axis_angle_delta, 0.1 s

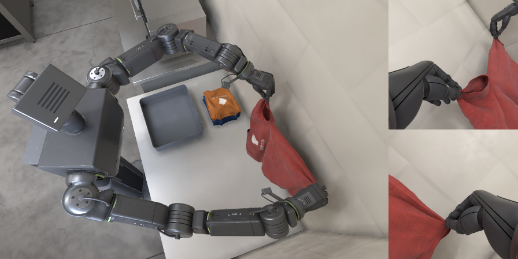R 796 -178 483, 61 31 -73, 65 34 68, 0, tips 13 37 104, 17 42 105, 3 41 107, -10 38 103, -23 40 92. L 672 130 535, 39 -20 -90, -80 41 -44, 0, tips 14 -38 105, 19 -45 106, 2 -39 106, -10 -38 102, -23 -40 91. Base. Camera 441 -277 1208, -4 40 -92, 100 -1 -5

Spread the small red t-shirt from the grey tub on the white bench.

right position: 0.6 0.4 0.6; rotation: 0.05 -0.67 0.74 0.4; gripper: 0.0; thumb: 0.2 2.2 -1.1; index: -0.1 -1.5 -0.7; middle: 0.1 -0.9 -0.5; ring: 0.0 0.0 0.0; little: 0.0 0.0 0.0
left position: -0.1 0.5 -0.2; rotation: 0.55 0.69 0.47 0.1; thumb: 0.2 -2.5 -1.2; index: -0.3 1.7 -0.8; middle: 0.2 0.7 -0.4; ring: 0.0 0.0 0.0; little: 0.0 -0.1 0.0
base: 0.0 0.0 0.0
